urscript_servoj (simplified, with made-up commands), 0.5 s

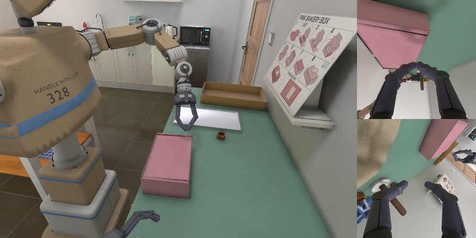R joints 71 77 -102 96 -2 29 26, 457 -324 135, 53 74 -41, -33 63 70, 36, tips 0 -27 146, 0 26 147. L joints 104 28 -120 88 -27 19 -5, 491 90 148, 16 -59 -79, 97 26 0, 0, tips 0 6 146, 0 -7 147. Torso joints 561. Base. Camera 523 -550 573, -9 85 -52, 99 12 2
right: servoj([1.2350, 1.3423, -1.7839, 1.6817, -0.0397, 0.5009, 0.4496])
right: rq_move(182)
right: set_thumb([0.000, -0.027, 0.146])
right: set_index([0.000, 0.026, 0.147])
left: servoj([1.8103, 0.4923, -2.1026, 1.5416, -0.4771, 0.3276, -0.0825])
left: rq_move(255)
left: set_thumb([0.000, 0.006, 0.146])
left: set_index([0.000, -0.007, 0.147])
set_torso([0.561])
set_base([0.000, 0.000, 0.0000])

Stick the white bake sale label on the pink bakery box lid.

right: servoj([0.9472, 1.4148, -1.6754, 1.4370, 0.3738, 0.5134, 1.0293])
right: rq_move(183)
right: set_thumb([0.000, -0.026, 0.146])
left: servoj([1.8080, 0.4903, -2.1026, 1.5351, -0.4769, 0.3323, -0.0829])
left: set_thumb([0.000, 0.003, 0.144])
left: set_index([0.000, -0.002, 0.145])
set_base([0.000, 0.000, -0.0001])
